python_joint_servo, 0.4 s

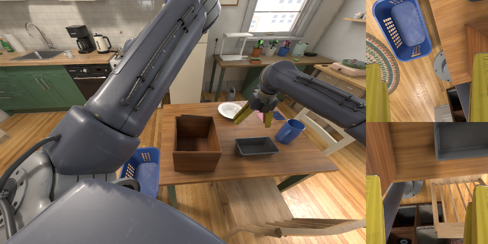R joints 86 14 -80 86 128 -122 88, 617 -1 1062, 0 0 -100, 43 -90 0, 110. L joints 119 -4 117 104 44 73 99, 485 547 1087, 0 0 -100, 43 -90 0, 110. Camera 88 44 1488, 59 39 -70, 55 -84 0
right.servo_j([1.506, 0.241, -1.402, 1.498, 2.230, -2.128, 1.539])
right.gripper.move(0.110)
left.servo_j([2.076, -0.061, 2.044, 1.808, 0.771, 1.266, 1.722])
left.gripper.move(0.110)

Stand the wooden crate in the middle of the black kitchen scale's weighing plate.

right.servo_j([1.466, 0.247, -1.391, 1.636, 2.123, -2.065, 1.593])
right.gripper.move(0.070)
left.servo_j([2.125, -0.095, 2.155, 1.900, 0.844, 1.157, 1.781])
left.gripper.move(0.068)
